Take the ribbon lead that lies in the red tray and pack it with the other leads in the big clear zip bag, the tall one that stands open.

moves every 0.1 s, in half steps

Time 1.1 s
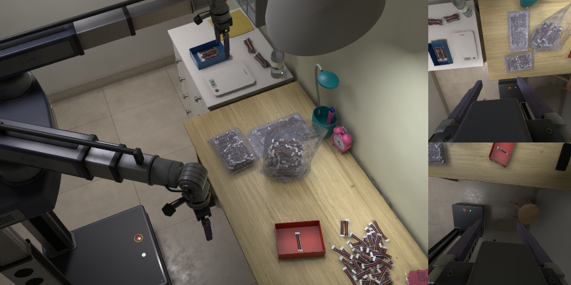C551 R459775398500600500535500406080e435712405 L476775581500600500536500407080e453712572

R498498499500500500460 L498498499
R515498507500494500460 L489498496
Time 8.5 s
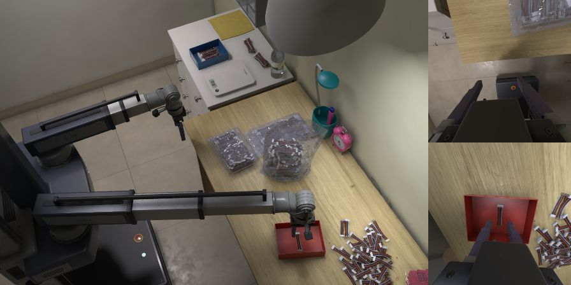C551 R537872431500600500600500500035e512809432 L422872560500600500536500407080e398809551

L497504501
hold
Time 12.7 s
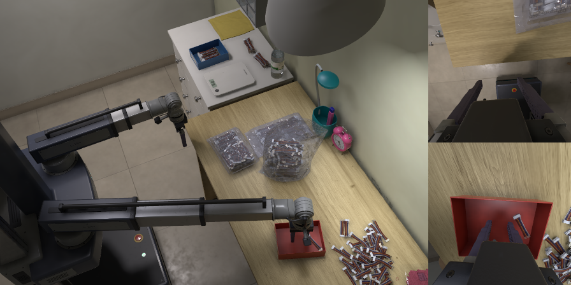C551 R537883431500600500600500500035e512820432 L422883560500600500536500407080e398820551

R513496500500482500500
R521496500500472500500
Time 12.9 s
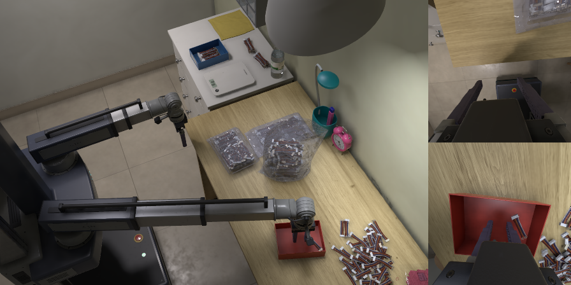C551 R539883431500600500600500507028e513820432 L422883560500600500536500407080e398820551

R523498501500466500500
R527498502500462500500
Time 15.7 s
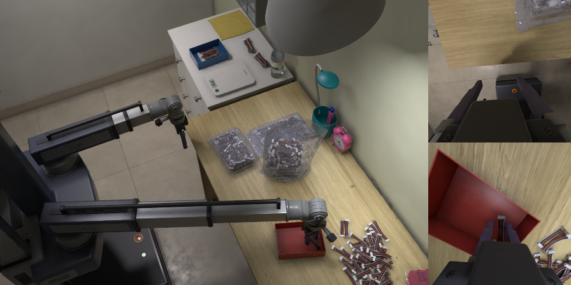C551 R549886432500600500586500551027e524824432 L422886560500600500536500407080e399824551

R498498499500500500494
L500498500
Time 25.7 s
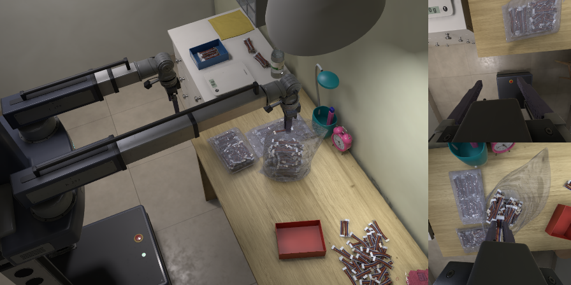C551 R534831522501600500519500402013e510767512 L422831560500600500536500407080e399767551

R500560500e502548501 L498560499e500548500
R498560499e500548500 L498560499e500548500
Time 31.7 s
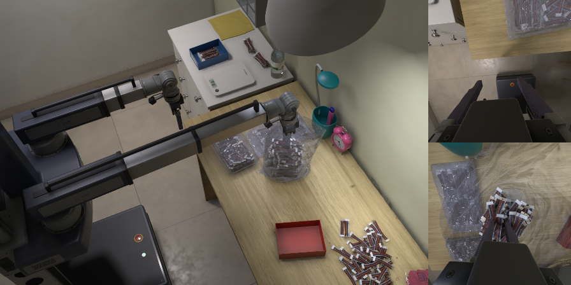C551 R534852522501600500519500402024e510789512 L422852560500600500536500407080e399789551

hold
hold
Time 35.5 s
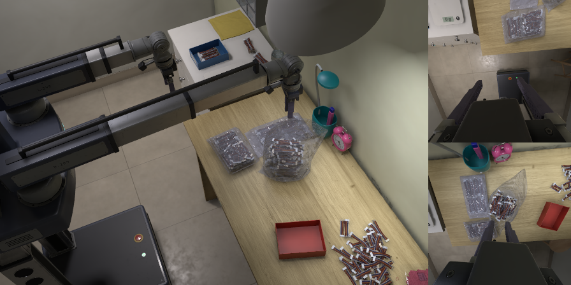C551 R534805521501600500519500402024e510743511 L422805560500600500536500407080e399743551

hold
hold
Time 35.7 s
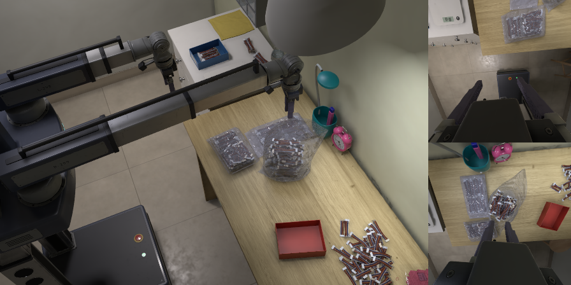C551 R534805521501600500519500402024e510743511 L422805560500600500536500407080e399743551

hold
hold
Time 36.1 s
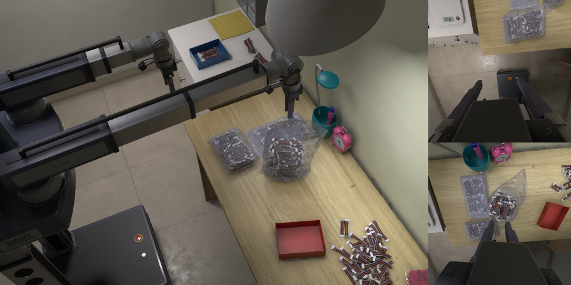C551 R534805521501600500519500402024e510743512 L422805560500600500536500407080e399743551

hold
hold
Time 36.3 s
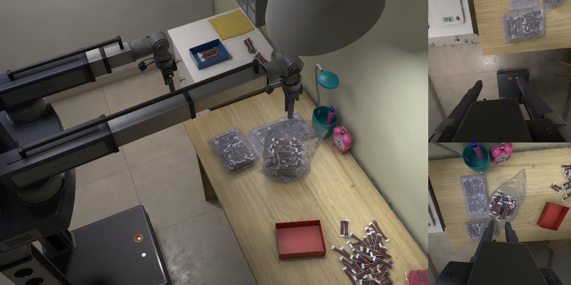C551 R534805521501600500519500402024e510743512 L422805560500600500536500407080e399743551

hold
hold
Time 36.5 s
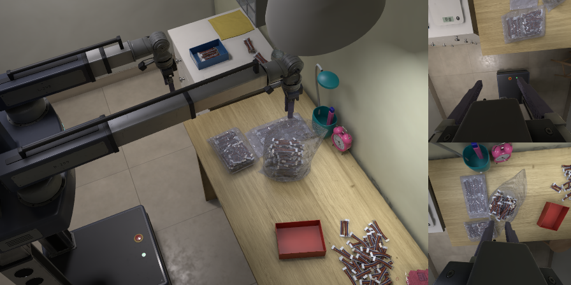C551 R534805521501600500519500402024e510743512 L422805560500600500536500407080e399743551

done
